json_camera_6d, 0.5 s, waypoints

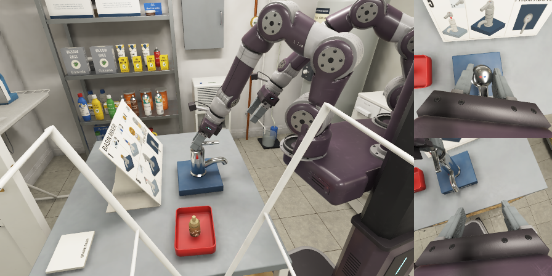R 188 -95 982, -52 73 43, 0 -51 86, 76. L -42 19 902, -51 71 49, 13 -50 85, 41. Base. Camera 643, -3 -86 -50
{"right": {"position": [0.188, -0.095, 0.982], "rotation": [-0.853, -0.453, -0.261, 0.005, -0.507, 0.862], "gripper": 0.076}, "left": {"position": [-0.042, 0.019, 0.902], "rotation": [-0.853, -0.497, -0.160, 0.132, -0.502, 0.855], "gripper": 0.041}, "base": [0.000, 0.000, 0.000]}

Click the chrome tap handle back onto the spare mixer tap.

{"right": {"position": [0.189, -0.096, 0.982], "rotation": [-0.852, -0.453, -0.262, 0.005, -0.507, 0.862], "gripper": 0.076}, "left": {"position": [-0.041, 0.019, 0.902], "rotation": [-0.852, -0.500, -0.153, 0.141, -0.501, 0.854], "gripper": 0.064}, "base": [0.000, 0.000, 0.000]}
